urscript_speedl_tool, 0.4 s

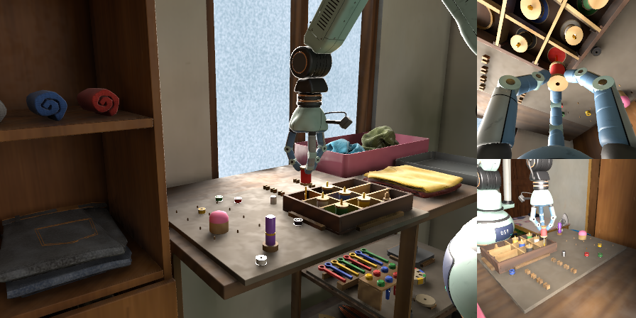R 167 236 927, -1 100 1, -84 -1 -55, 23, tips 0 -18 146, 17 11 146, -18 9 147. Base. Camera 366, 0 23 97, 100 2 0

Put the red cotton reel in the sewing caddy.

speedl(in_tool([0.003, -0.005, 0.025, 0.00, -0.04, 0.00]), a=5)
rq_move(241)
set_thumb([0.000, 0.000, 0.000])
set_index([0.000, 0.000, 0.000])
set_middle([0.000, 0.000, 0.000])
set_base([0.000, 0.000, 0.000])
